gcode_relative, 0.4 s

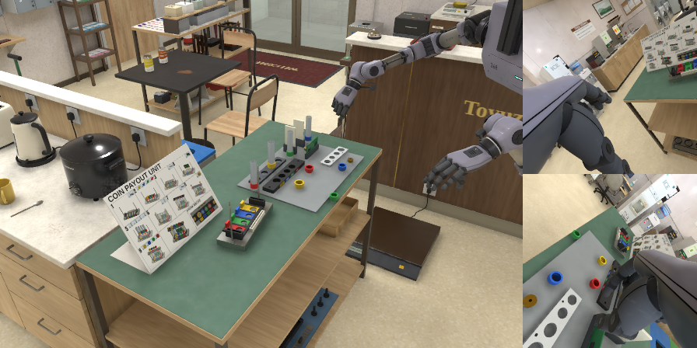R 442 -497 212, 21 -13 -97, 72 69 6, 14, tips 15 26 124, 22 66 125, 5 43 74, -11 40 66, -27 38 60. L 470 293 367, 34 -3 -94, -94 -3 -33, 96, tips 15 12 123, 26 -105 124, 5 -106 125, -16 -106 122, -40 -102 103. Base. Camera 1238 1239 1116, -20 -82 -53, -97 25 -3

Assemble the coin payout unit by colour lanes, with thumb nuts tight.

T1 G91 G1 X14.2 Y-3.8 Z-65.7 A-2.4 B-3.3 C-13.9 S13.5
